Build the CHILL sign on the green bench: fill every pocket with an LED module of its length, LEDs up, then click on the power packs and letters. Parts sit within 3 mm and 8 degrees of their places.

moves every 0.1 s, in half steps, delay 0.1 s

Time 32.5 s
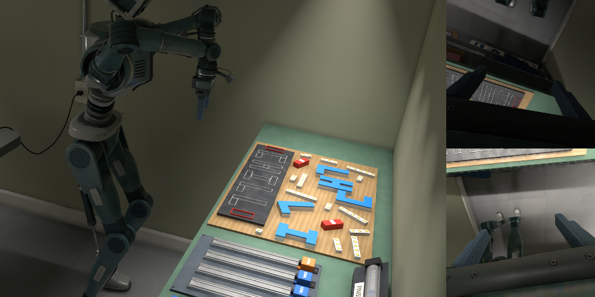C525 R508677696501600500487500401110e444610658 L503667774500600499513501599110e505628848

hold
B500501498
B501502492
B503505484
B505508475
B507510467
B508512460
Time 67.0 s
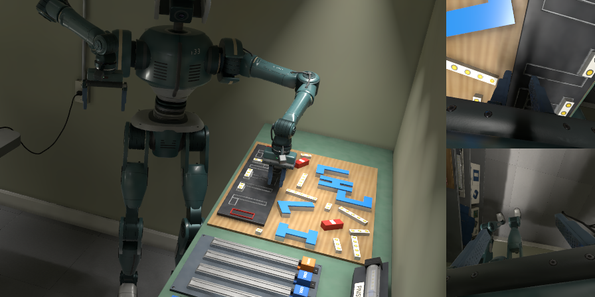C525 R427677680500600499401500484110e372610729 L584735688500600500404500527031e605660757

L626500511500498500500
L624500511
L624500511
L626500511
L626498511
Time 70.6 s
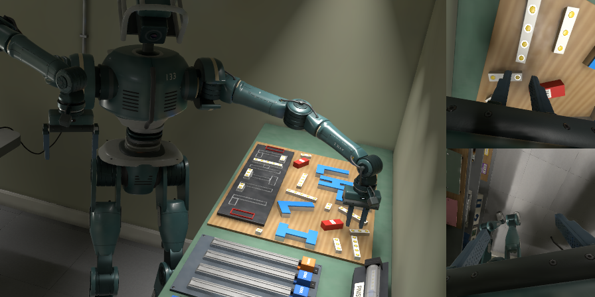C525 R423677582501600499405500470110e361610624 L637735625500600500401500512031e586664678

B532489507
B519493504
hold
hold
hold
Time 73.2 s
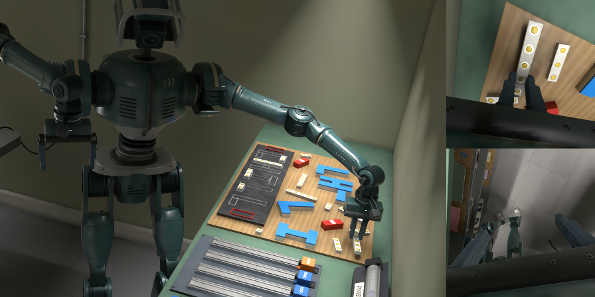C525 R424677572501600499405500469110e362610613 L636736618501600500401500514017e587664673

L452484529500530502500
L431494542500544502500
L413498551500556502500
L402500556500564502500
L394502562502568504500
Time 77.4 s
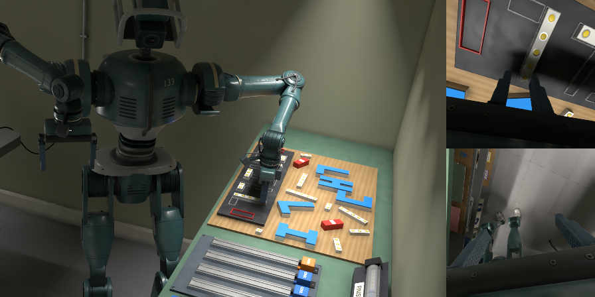C525 R424677572501600499405500469110e362610613 L569735656500600500504500600031e585655724

L584500427500426500500
L589500423500424498500
L589500423498424498500
L589500425498422498500
L591500425500422496500e511506419
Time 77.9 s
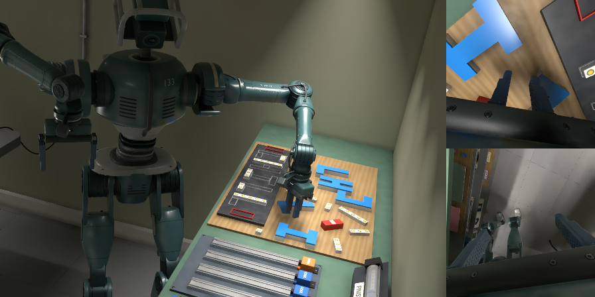C525 R424677572501600499405500469110e362610613 L593735636499600500438499579031e590659706

L589500425500424496500
L587498425498426496500
L580502433498432498500
L570504442500440498500
L551508459500456498500
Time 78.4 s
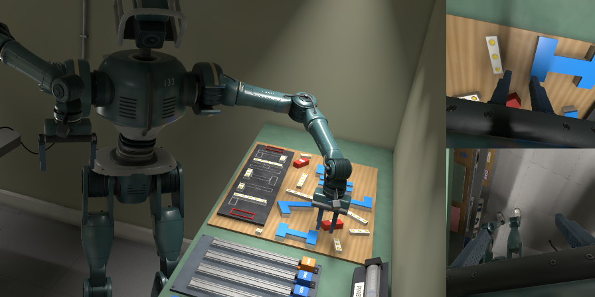C525 R424677572501600499405500469110e362610613 L615735616499600500402499521031e589662682

L534508474500472498500
L517506487
L506502496500498498500
L502500500
hold
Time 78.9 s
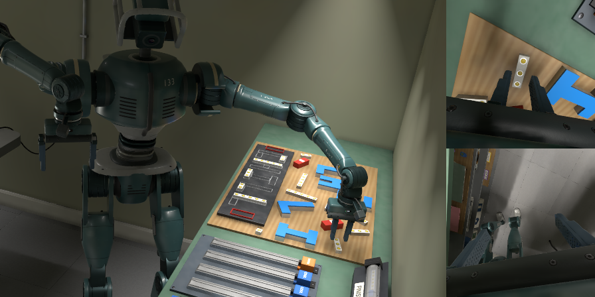C525 R424677572501600499405500469110e362610613 L621737611500600501400500503031e588663676

L500502500
L500510500
L500518500
L500524500
L500524500
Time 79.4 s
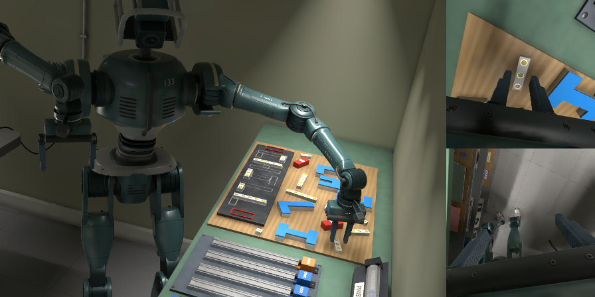C525 R424677572501600499405500469110e362610613 L621739611500600501400500503031e587664675

L500518500
L500510500500500500481
L500506500
hold
hold
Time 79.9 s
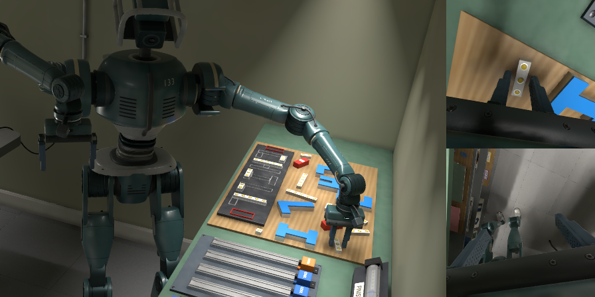C525 R424677572501600499405500469110e362610613 L621743611500600501400500504031e587666674

hold
hold
hold
hold
L500498500
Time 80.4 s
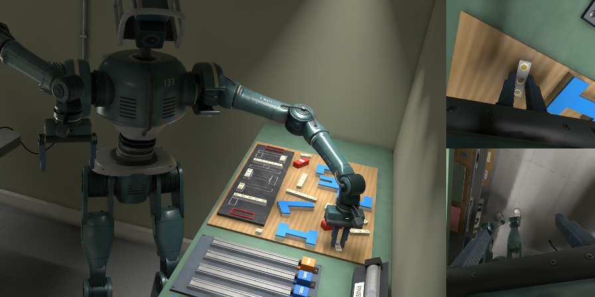C525 R424677572501600499405500469110e362610613 L621743611500600501400500504017e587666674

L500486500500500500494
L500472502
L498462506
L493460512
L486470529500502500500
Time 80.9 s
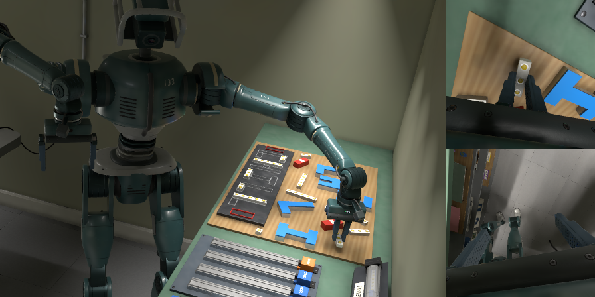C525 R424677572501600499405500469110e362610613 L621735612500600501400500504017e588663678

L477484551500504500500
L465494576500506502500
L456498596500506502500
L452500607500508502500
L449502611500508502500
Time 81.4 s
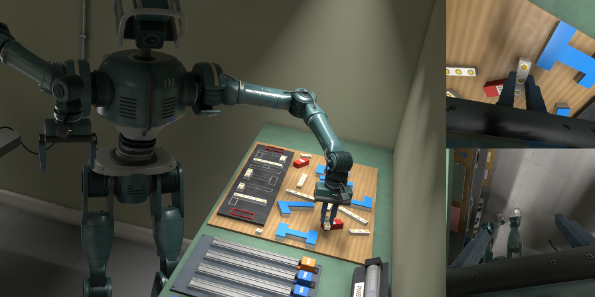C525 R424677572501600499405500469110e362610613 L611733633500600500400500509017e590659704

L447502615502508502500
L447500615502508502500
L447500613500508500500e459484610
L447500615500508502500e449488609
L447500613500510502500e440484601
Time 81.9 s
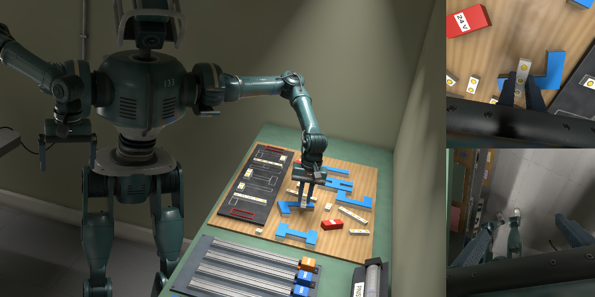C525 R424677572501600499405500469110e362610613 L597733664501600500401501517017e580654734

L447500613502510502500e432476594
L447502615502508502500e420472593
L449500611500508500500e411472585
L454502599500508500500e412470573
L459504588e421472553
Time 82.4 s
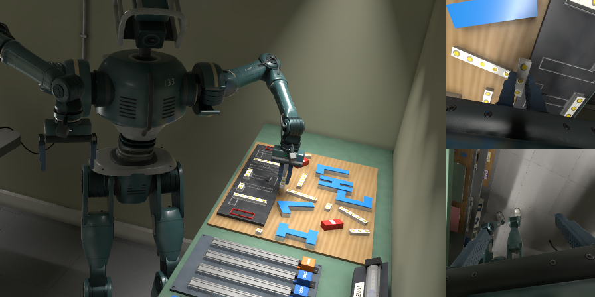C525 R424677572500600499405500469110e362610613 L584733694501600500403501525017e558647758

L470506564502504502500e444478533
L482506541e463486522
L493504520
L498502506500500500500
hold
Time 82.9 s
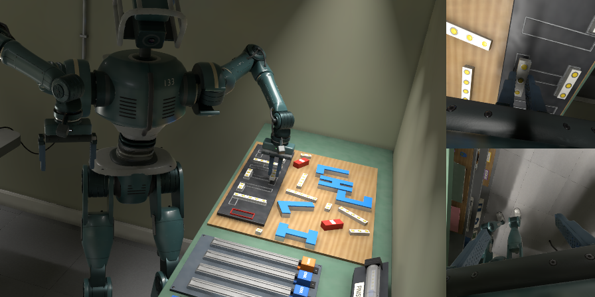C525 R424677572501600499405500469110e362610613 L579734704500600500404500527017e549643763

hold
L502510500
L504518500500502500500
L504516500
L502512500
L502510500
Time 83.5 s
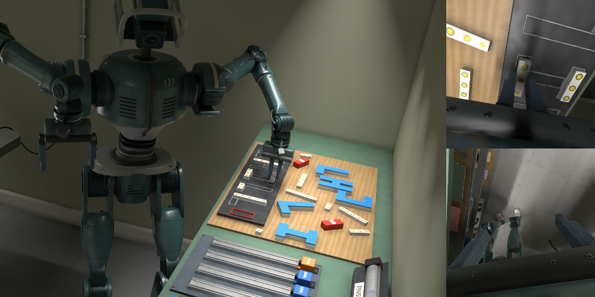C525 R424677572501600499405500469110e362610613 L580737704500600500404500528017e551644763

L500508500
L500508500
L500506500
L500504500
hold
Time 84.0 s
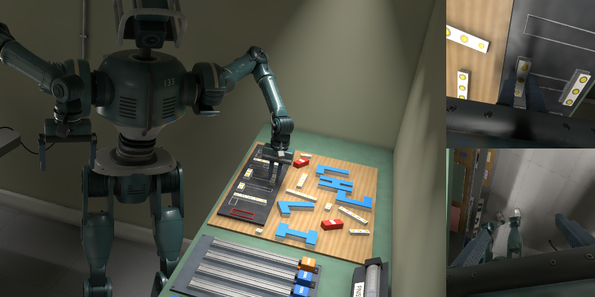C525 R424677572501600499405500469110e362610613 L580739704500600500404500527017e552645762

hold
L500500500500500500500
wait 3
L500500500500500500511
hold
hold
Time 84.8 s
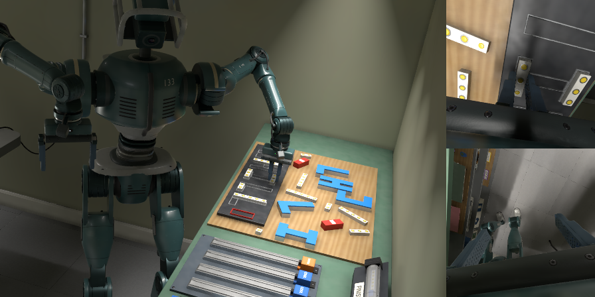C525 R424677572501600499405500469110e362610613 L580739704501600501404500527022e552645762

hold
L500496500
L500484500
L504478496498496502500
L515486483498486502500
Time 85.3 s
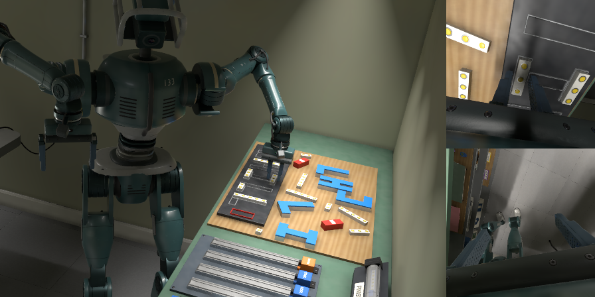C525 R424677572501600499405500469110e362610613 L580737704500600500404500527028e550644762

L532496466500472500503
L549502445502458498500e560530464
L564502430500446498500e571536450
L575500418500436498500e576532440
L581500413500428498500e579532425
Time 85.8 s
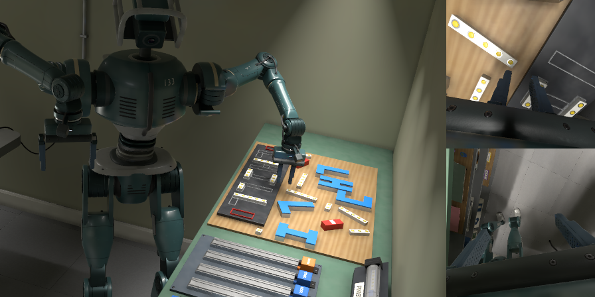C525 R424677572501600499405500469110e362610613 L592736691500600500400500491031e566651752

L582500409500428500500e573528420
L584500409500428498500
L583500411500428498500
L581500411500428498500
L583500411500428496500
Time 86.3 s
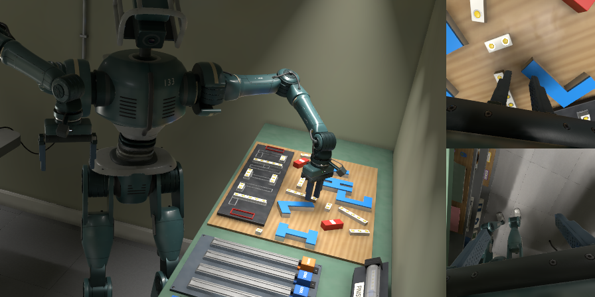C525 R424677572501600499405500469110e362610613 L614736666499600500428500430031e584656727

L583500411500426496500
L583500411500426498500
L579500415500430498500
L573502422500438496500
L560506437500450496500
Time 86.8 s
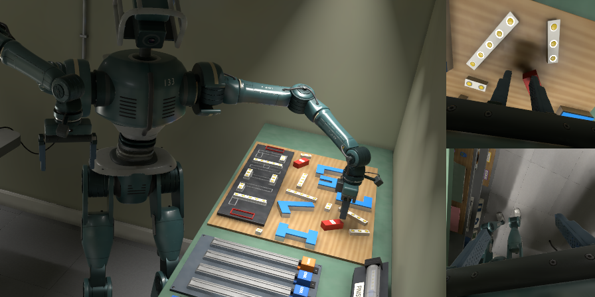C525 R424677572501600499405500469110e362610613 L634736644499600500482500402031e590659701

L543508456500464498500
L527506476500478498500
L515504491500490498500
hold
hold
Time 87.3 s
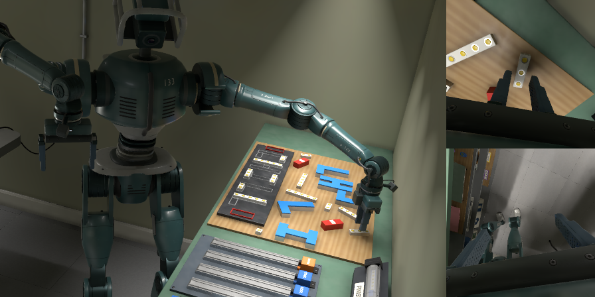C525 R424677572501600499405500469110e362610613 L644737633499600500512500401031e589663681

hold
L502508500
L502518498
L502522498
L502520500
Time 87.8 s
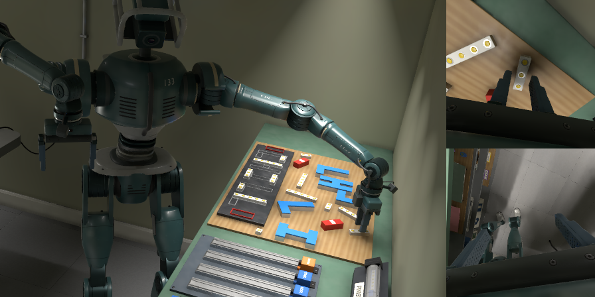C525 R424677572501600499405500469110e362610613 L644740633500600500512500401031e588665679

L500516500
L500510500500500500481
hold
L500502500
hold
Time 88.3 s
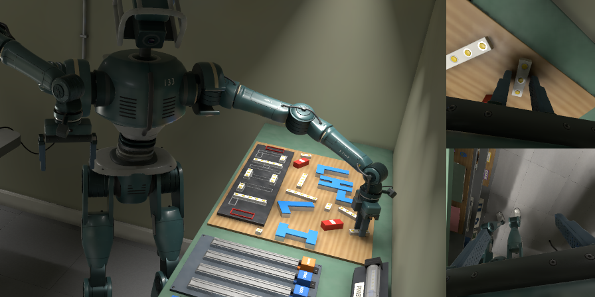C525 R424677572501600499405500469110e362610613 L644743633500600500512501401031e588666678

hold
hold
hold
hold
L500498500500500500494
L500486500
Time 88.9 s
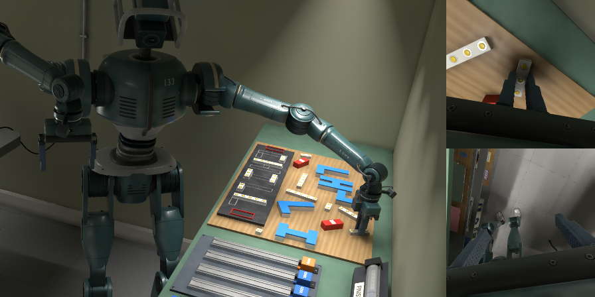C525 R424677572501600499405500469110e362610613 L644743633500600500512501401017e588666678

L500474500
L494464502500502500500
L486458503500504500500
L467468508500506500500
L445482515500512500500e512470571
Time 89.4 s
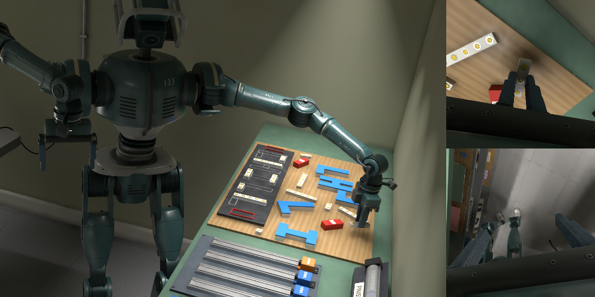C525 R424677572501600499405500469110e362610613 L641734634500600500509500400017e590661686

L419494521500518502500
L398500524500522502500
L386500527500524502500
L380500527500526502500
L378500527500528502500
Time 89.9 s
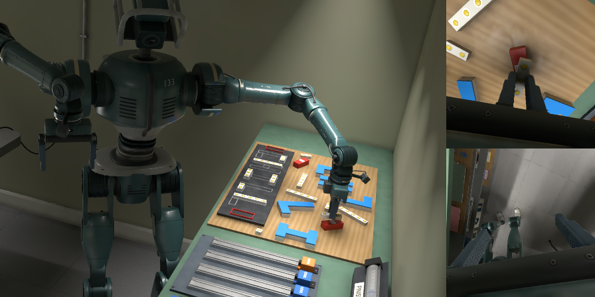C525 R424677572501600499405500469110e362610613 L614733641501600500488500401017e589657709

L376500529500528502500
L378500529500528502500
L378500529502528502500
L378500529502526502500
L382500527500526502500
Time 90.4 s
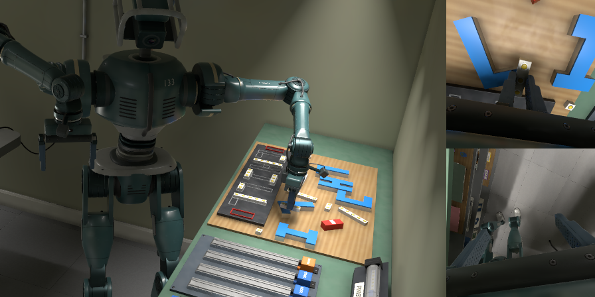C525 R424677572500600499405500469110e362610613 L581733649501600500464500407017e586657721

L390502526500524502500
L406500522500522502500
L433500516500516500500
L455500511500510500500
L478500507
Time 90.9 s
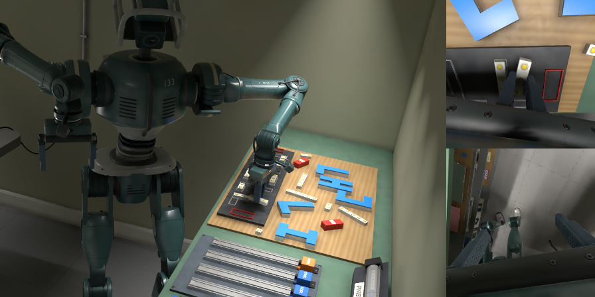C525 R424677572500600499405500469110e362610613 L559733654500600500448500415017e586657721

L494500502
hold
hold
B498502505
B491506518
B481512535
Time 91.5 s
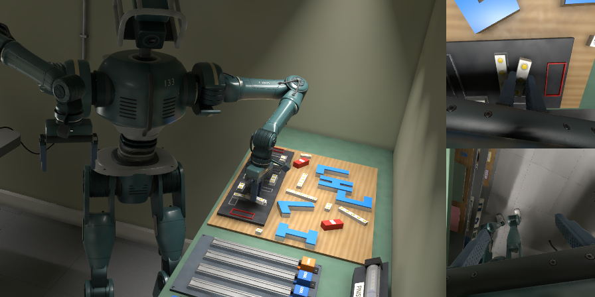C525 R427677572501600500406501467110e364610613 L559733658500600500450500414017e586657725

B472518551
B467521560
B467521561
B471518554
B478514541
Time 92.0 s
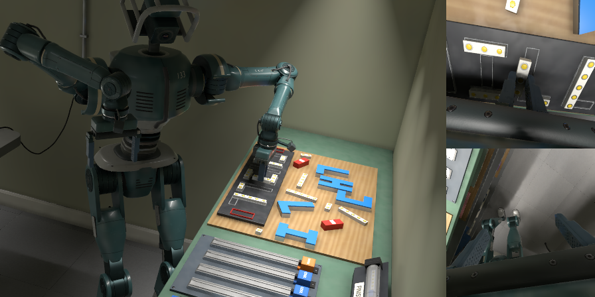C525 R453677587500600499414500450110e382610614 L567733696500600500467500406017e581657762

B487508524
hold
hold
L500500496502500500500
hold
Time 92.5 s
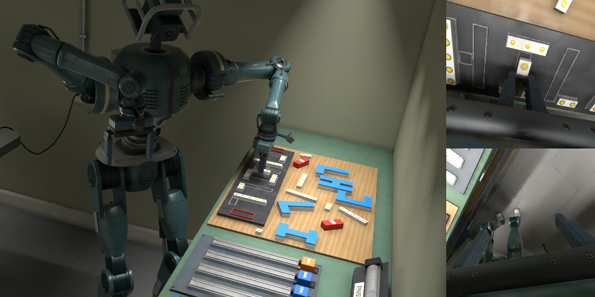C525 R460677592501600499417500445110e390610615 L567733707500600500473500404017e577657779

hold
hold
hold
L500514500
L502528500
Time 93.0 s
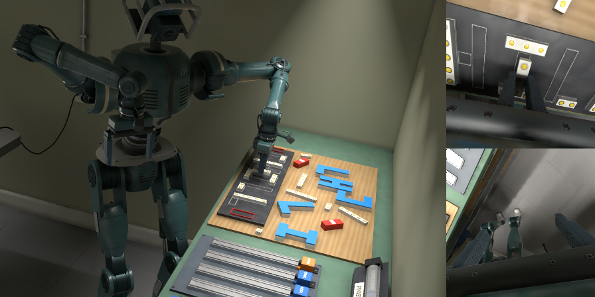C525 R461677592501600499417500445110e390610615 L567734708500600500473500404017e577657779

L500528500
L500520500
L500512502
L500508502
L500504500
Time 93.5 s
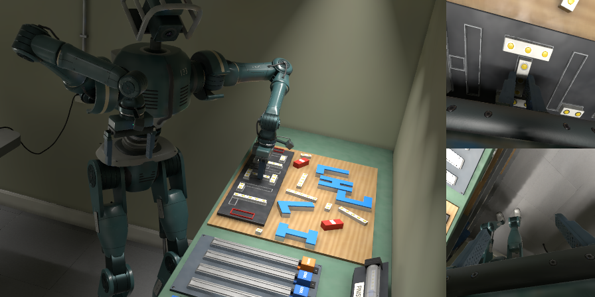C525 R461677593501600499417500445110e390610615 L567739708500600500473500404017e578657777

hold
hold
L500502500500500500511
hold
L500500498
hold
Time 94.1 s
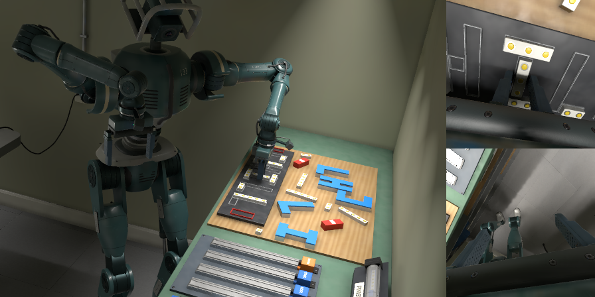C525 R461677593501600499417500445110e390610615 L567740708500600501473501404028e578658777

L500490500
L500476500
L508474494500502500500
L523486487
L544498473500506500503
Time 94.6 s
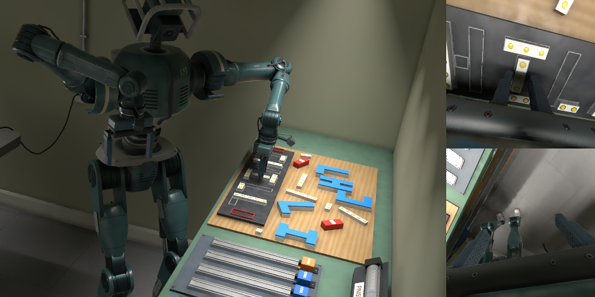C525 R461677593501600499417500445110e390610615 L569735707500600500472500404028e578657778

L567502460500510500500
L583500449500512500500
L596500442500512500500
L594502441500512500500
L585504449500512500500
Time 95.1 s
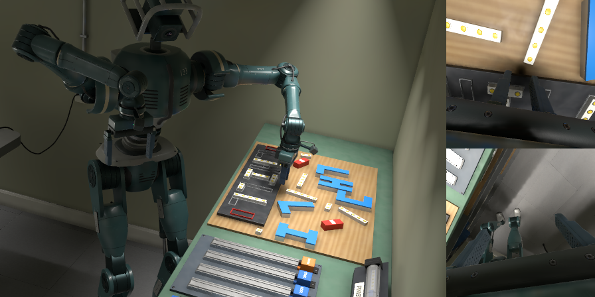C525 R461677593501600499417500445110e390610615 L592736693500600501462500408031e585659764

L568504460500510500500
L548506471e512498465
L527506484500502498500
hold
L502502500
